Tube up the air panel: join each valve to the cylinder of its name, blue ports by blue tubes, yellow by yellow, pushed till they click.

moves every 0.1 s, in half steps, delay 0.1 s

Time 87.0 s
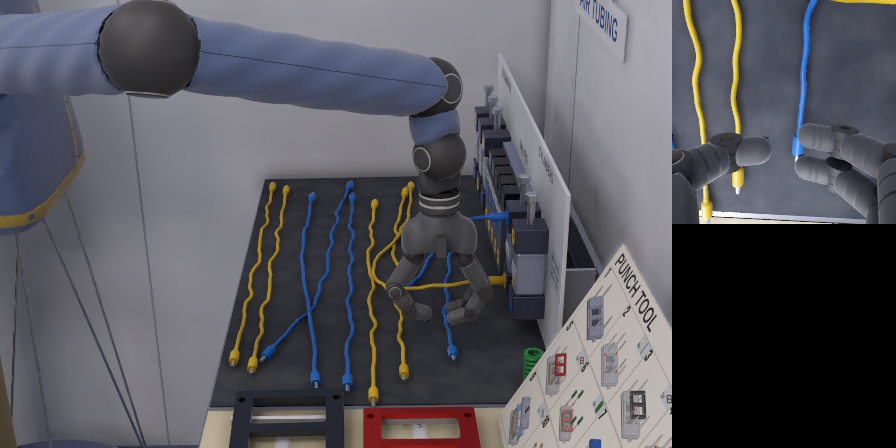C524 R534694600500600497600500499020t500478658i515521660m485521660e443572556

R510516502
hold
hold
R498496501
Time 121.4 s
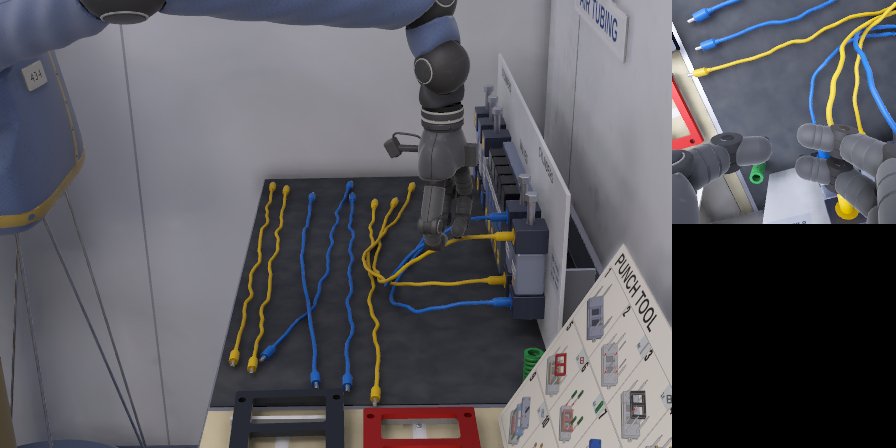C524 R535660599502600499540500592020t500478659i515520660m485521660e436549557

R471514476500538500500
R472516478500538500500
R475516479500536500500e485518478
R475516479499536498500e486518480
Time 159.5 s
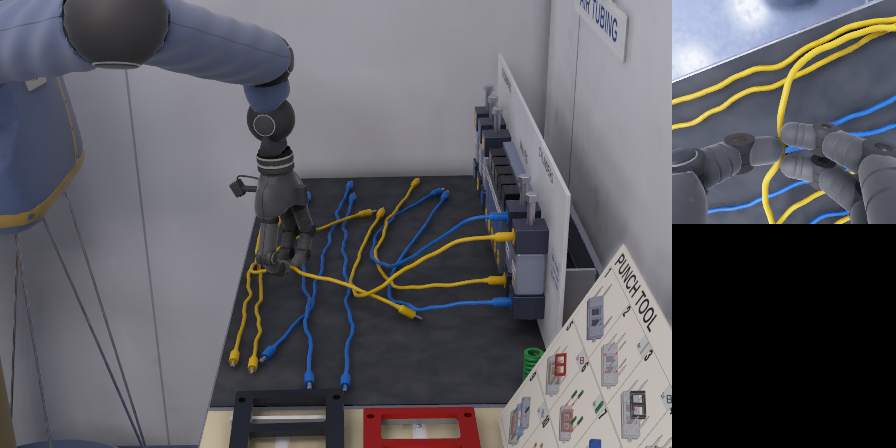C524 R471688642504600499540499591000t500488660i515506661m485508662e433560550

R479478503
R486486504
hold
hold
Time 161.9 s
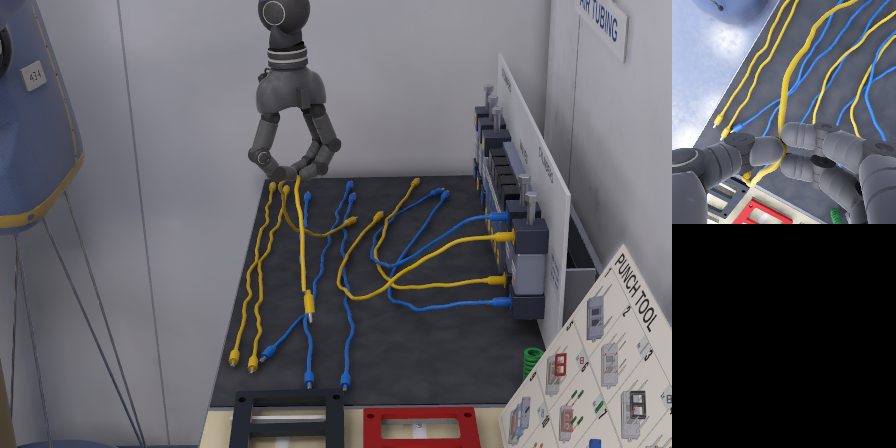C524 R481644629502600497588500548000t500488660i515507661m485508661e414531549

R542510481499536498500
R546516481499536498500
R551532485499530498500
R556554492497518499500e543528517
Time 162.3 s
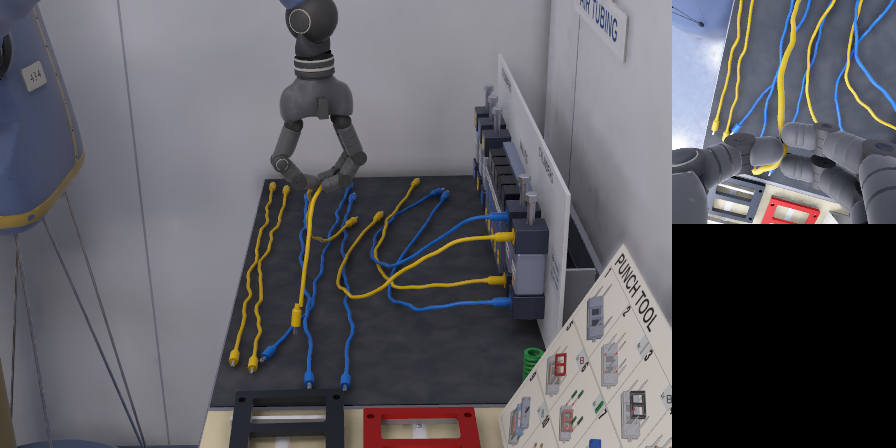C524 R491647624500600497597500522000t500488660i515507661m485508661e418535550

R547576502497508499500e549534519
R528592513499502498500e546544514
R511598524e542552509
R498600529e539552508
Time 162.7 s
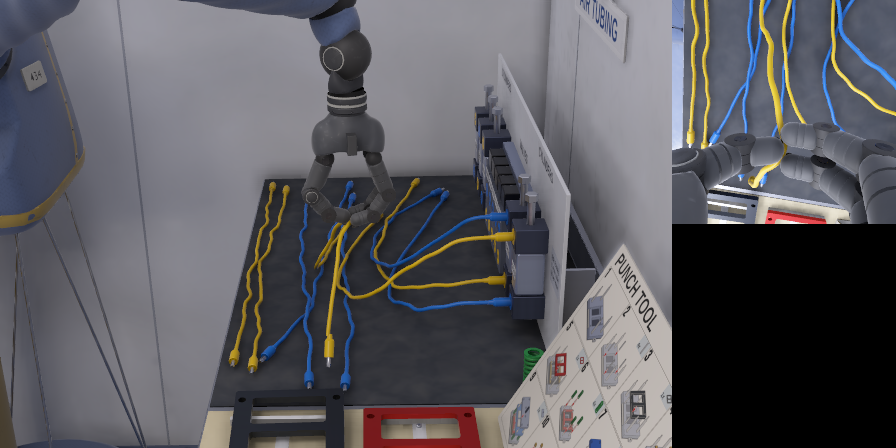C524 R501666624500600496599501513000t500488660i515506661m485508661e430544555

R493594532e540564506
R491582533
R492570530
R490558527
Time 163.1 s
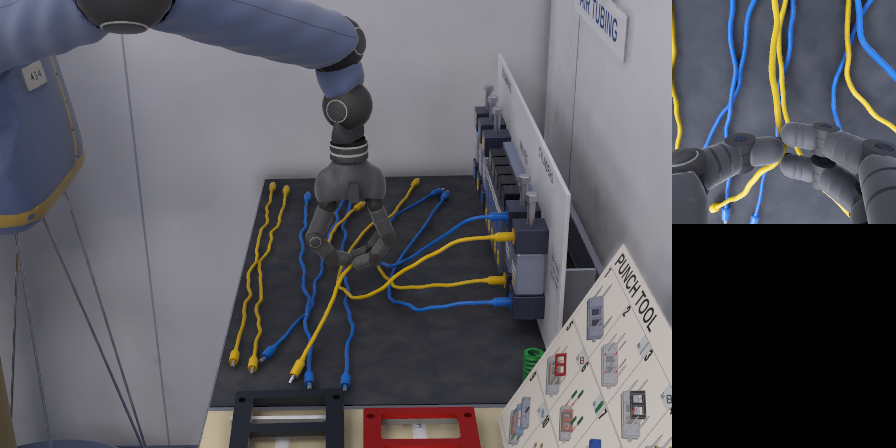C524 R501684629500600496599501514000t500488660i515506661m485508661e437553557

R490548522
R491538519
R495528518e512540497
R495520513e507544492
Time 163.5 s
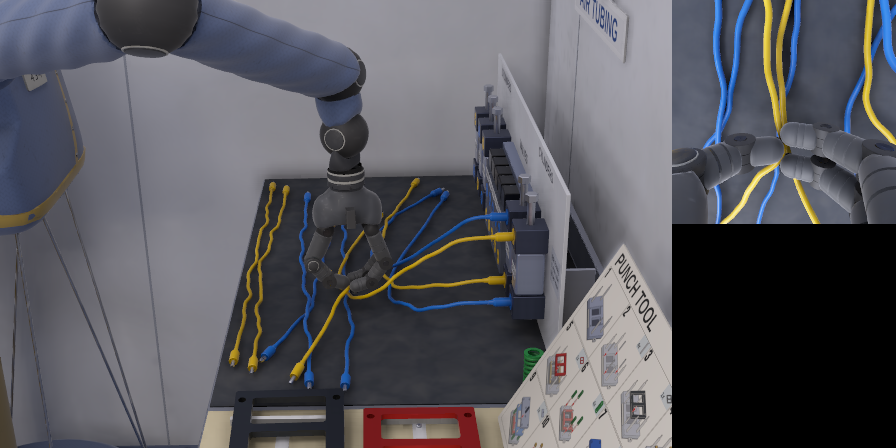C524 R499697635500600496599500514000t500488660i515506661m485508661e443562559

R495514509e502532490
R497504503
hold
hold
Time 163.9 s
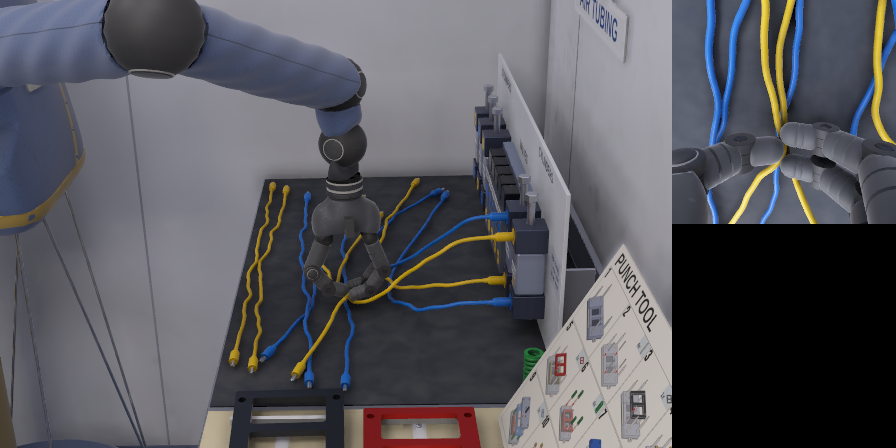C524 R499700636501600496599500514000t500488660i515506661m485508661e443566558

hold
R497478503493500499500
R498456505483500497500
R498430510474500497500
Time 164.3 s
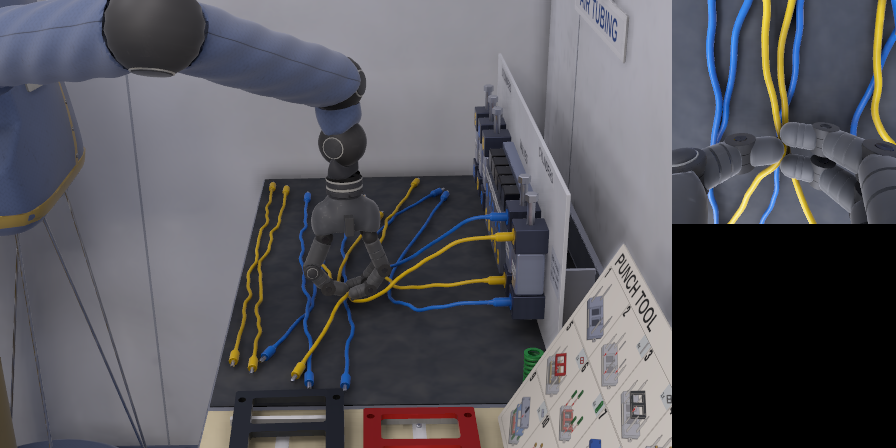C524 R499698636501600495599500514000t500488660i515506661m485508661e444565559

R497414508467500495500e534428579
R497400508464496494500e530416588
R496396506467488495500e517416580
R497408495477476498500e490408555
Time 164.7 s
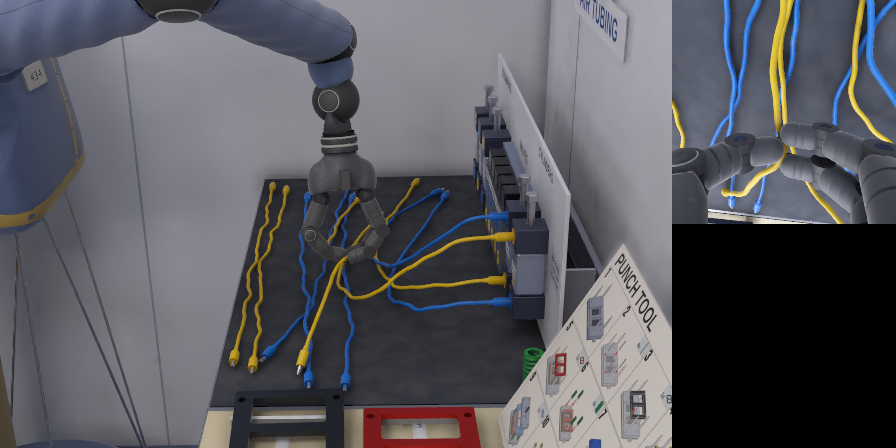C524 R499681636505596474599499515000t500488660i515506661m485508661e449550574

R498422481488468497500e463398530
R495442471495464498500e450414501
R495458469498464501500e451450474
R496476467498464501500
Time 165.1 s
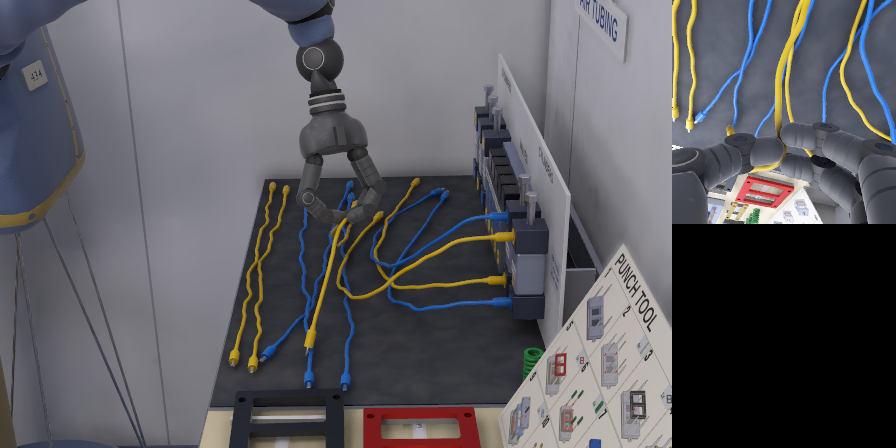C524 R499664631516593466592499540000t500488660i515506661m485508661e440527578

R498492468498464501500
R502506477498464501500e474532439
R505518487500466500500
R504534494503476503500
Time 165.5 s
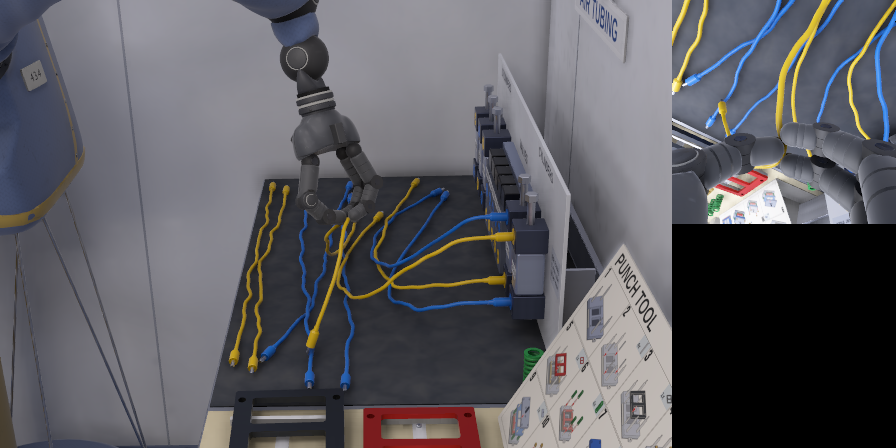C524 R499663625524593471577500563000t500488660i515506661m485508661e434531567

R502548499508486507500
R501558506513494514500
R500564509517498518500e509576458
R500570515519500518500e510588456
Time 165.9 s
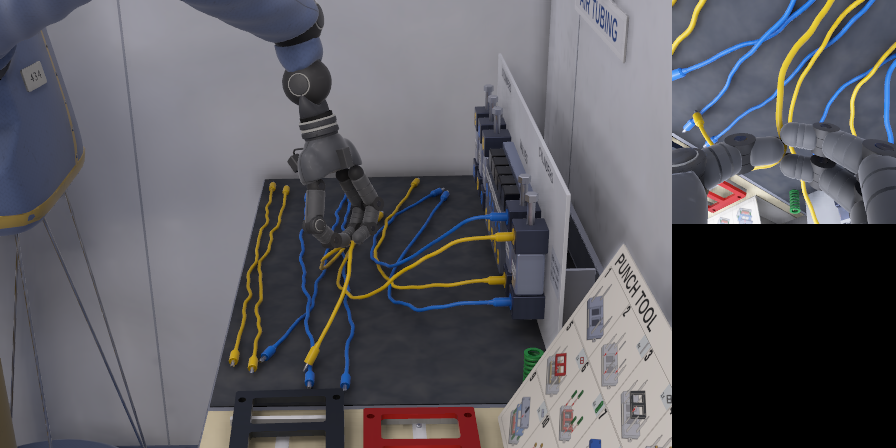C524 R500675626519596480571501570000t500488660i515506661m485508661e435543560

R499574518518500516500
R500570524515500513500
R500560529514500511500
R498548525511500510500e517558494
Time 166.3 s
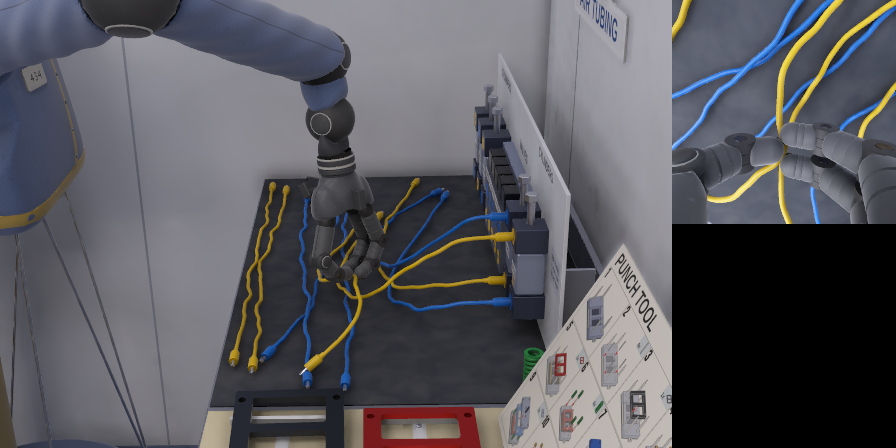C524 R500691630507599492571500570000t500488660i515506661m485508661e439557558

R498536519508500507500
R498524510
R497514503
hold
